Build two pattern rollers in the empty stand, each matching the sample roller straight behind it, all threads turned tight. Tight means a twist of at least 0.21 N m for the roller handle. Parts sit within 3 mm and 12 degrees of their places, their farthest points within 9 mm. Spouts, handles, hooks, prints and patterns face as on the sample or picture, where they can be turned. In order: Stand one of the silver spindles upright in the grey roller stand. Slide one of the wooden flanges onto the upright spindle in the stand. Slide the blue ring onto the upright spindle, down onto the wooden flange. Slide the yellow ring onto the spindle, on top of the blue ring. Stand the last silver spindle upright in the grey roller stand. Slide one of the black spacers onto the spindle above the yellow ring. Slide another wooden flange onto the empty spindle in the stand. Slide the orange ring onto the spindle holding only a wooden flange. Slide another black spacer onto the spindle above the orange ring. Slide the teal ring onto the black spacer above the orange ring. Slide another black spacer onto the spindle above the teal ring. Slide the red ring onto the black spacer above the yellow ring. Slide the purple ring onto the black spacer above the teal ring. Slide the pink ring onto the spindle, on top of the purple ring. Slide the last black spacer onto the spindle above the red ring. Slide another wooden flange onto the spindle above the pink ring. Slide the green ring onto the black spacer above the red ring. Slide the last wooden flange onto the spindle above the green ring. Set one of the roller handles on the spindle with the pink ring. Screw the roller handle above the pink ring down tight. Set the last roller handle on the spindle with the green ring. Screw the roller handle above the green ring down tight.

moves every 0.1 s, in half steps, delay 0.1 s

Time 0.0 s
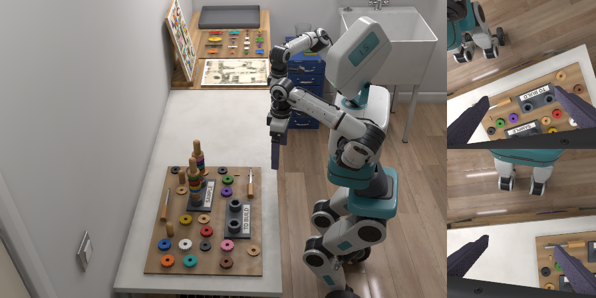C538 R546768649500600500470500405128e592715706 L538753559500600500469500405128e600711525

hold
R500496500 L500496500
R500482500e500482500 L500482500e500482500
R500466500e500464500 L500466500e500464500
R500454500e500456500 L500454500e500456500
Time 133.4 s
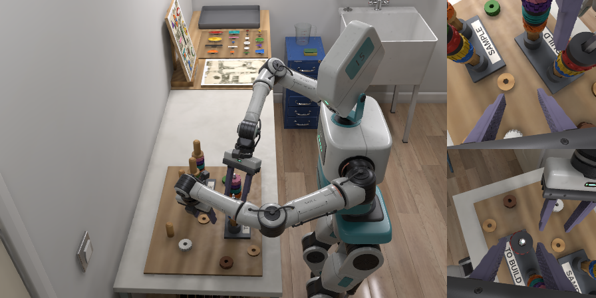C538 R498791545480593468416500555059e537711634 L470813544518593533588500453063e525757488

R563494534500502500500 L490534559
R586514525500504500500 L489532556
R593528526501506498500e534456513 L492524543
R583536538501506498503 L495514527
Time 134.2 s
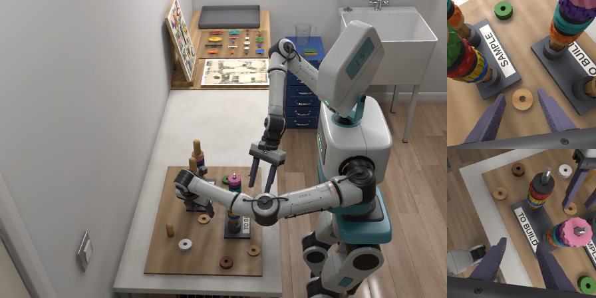C538 R518801569477592470421500561062e547699652 L467821559518593533588500453063e522760502

R448540587501506498500e499530564
R445538587501506498500e500534562
R447536586500506500500e498556577
R448538587502506501500e501576587
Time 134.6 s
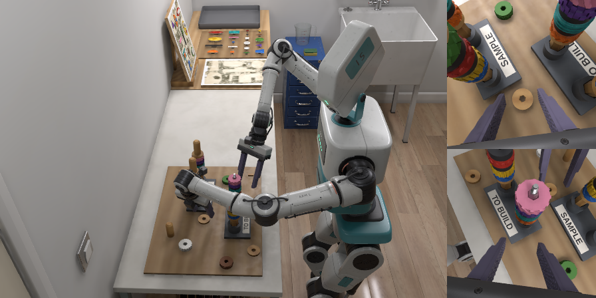C538 R507809588476593470423501564062e547709668 L467821559517593533588500453063e522760501

R447538588502506501503e507580582
R447538586e511570564 L500500500
R453534578502504501500e514548546
R460528566502506501500
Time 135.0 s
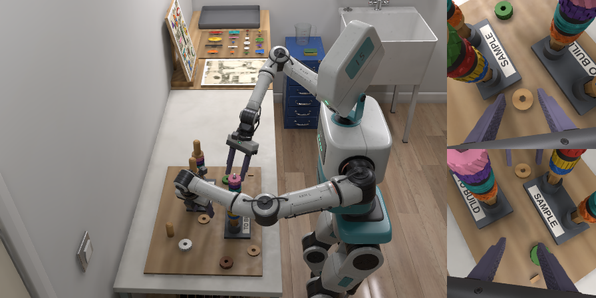C538 R496817606475593472425500567062e549724683 L467821559517593533588500453063e522760501

R471518547
R483512530e507520516
R491506514e504516511
hold
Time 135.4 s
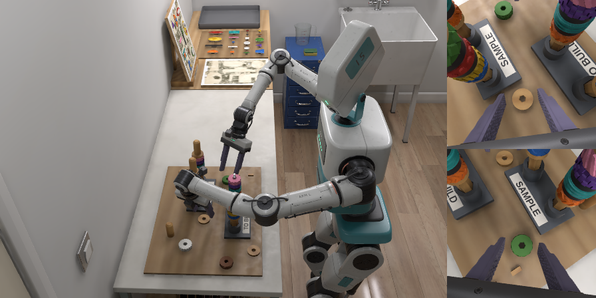C538 R491820613474593472426500568065e551728686 L467821559518593533588500453063e522760501

hold
hold
hold
L500508500
L500516500
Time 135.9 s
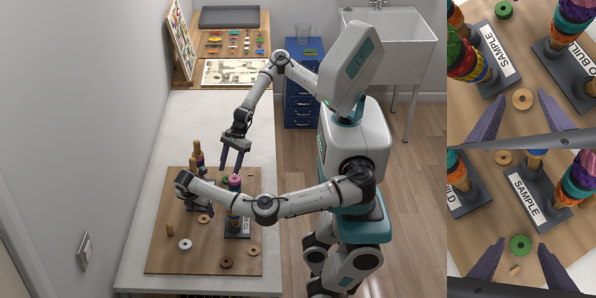C538 R491820613474593472427500568065e551728687 L467821559518593533588500453063e522760501

L500526500
L500532500
L500528500
L500518500500500500460
